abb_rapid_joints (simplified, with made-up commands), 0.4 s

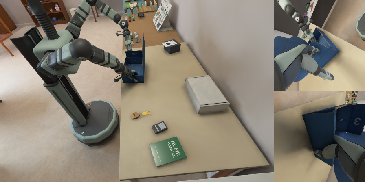R joints 122 22 29 110 9 14 -107, 539 -114 803, 53 -26 -81, 17 96 -21, 4, tips 12 39 103, 17 56 104, 4 55 104, -11 54 102. L joints 140 24 4 101 -22 -36 -95, 504 184 897, 19 -1 -98, 2 100 0, 81, tips 12 9 103, 18 -85 105, 3 -86 105, -10 -88 103. Torso joints 639. Base. Camera 549 -844 1462, -2 69 -72, 99 -7 -9
T_ROB_R: MoveAbsJ [122.1,22.2,29.4,110.1,8.7,13.7,-106.9], v10, fine, tool0;
T_ROB_R: g_MoveTo 3.8;
T_ROB_R: Set_thumb [12.5,39.3,103.1];
T_ROB_R: Set_index [17.1,56.0,104.0];
T_ROB_R: Set_middle [3.6,55.4,103.8];
T_ROB_R: Set_ring [-10.9,53.9,102.0];
T_ROB_L: MoveAbsJ [140.1,24.4,3.9,100.5,-21.7,-36.1,-94.8], v10, fine, tool0;
T_ROB_L: g_MoveTo 80.6;
T_ROB_L: Set_thumb [12.3,9.1,103.5];
T_ROB_L: Set_index [17.6,-85.0,105.2];
T_ROB_L: Set_middle [3.0,-86.0,105.0];
T_ROB_L: Set_ring [-10.2,-88.0,102.6];
Set_torso [639.4];
Set_base [0.0,0.0,0.0];

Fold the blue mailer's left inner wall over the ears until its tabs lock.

T_ROB_R: MoveAbsJ [121.9,22.0,29.5,110.0,8.8,13.7,-106.6], v10, fine, tool0;
T_ROB_R: g_MoveTo 0.0;
T_ROB_R: Set_thumb [14.0,67.5,85.0];
T_ROB_R: Set_index [17.0,39.0,98.2];
T_ROB_R: Set_middle [3.4,48.7,101.3];
T_ROB_R: Set_ring [-10.6,51.0,101.1];
T_ROB_L: MoveAbsJ [134.9,20.7,8.7,93.3,-23.8,-37.5,-95.7], v150, fine, tool0;
T_ROB_L: g_MoveTo 62.8;
T_ROB_L: Set_thumb [12.5,-1.2,104.4];
T_ROB_L: Set_index [17.6,-76.1,105.1];
T_ROB_L: Set_middle [3.2,-75.4,105.3];
T_ROB_L: Set_ring [-10.2,-77.7,102.4];
